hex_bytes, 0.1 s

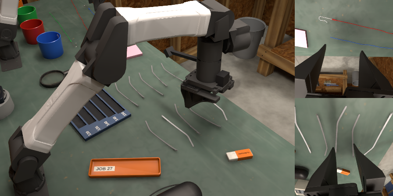R 105 537 601, 4 99 -9, 64 5 77, 41. L -217 468 1076, 4 100 1, -40 0 91, 75. Camera 1402, -2 66 75, 100 3 0

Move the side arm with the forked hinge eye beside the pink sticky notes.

7F48528448097F0884741800800800800800800000
